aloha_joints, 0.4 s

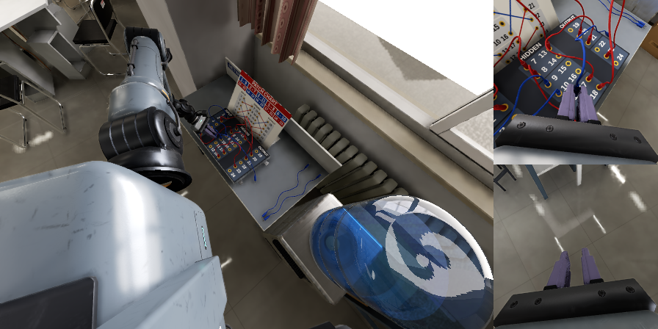R joints -2 3 -116 73 -36 -48 145, -278 34 820, -51 5 -86, -2 100 7, 24. L joints 8 87 -111 78 52 29 -112, 131 577 944, 52 -41 -75, -61 -79 1, 10. Torso joints 637. Base. Head 74 69. Camera 175 54 1744, 10 35 -93, 96 -27 0
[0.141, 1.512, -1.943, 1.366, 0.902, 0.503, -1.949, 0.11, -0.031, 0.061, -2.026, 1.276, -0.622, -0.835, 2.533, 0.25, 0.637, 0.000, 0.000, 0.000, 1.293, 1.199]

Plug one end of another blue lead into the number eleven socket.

[0.057, 1.327, -1.927, 1.112, 0.998, 0.483, -1.834, 0.00, -0.031, 0.060, -2.026, 1.275, -0.621, -0.834, 2.533, 0.25, 0.637, 0.000, 0.000, 0.000, 1.293, 1.199]
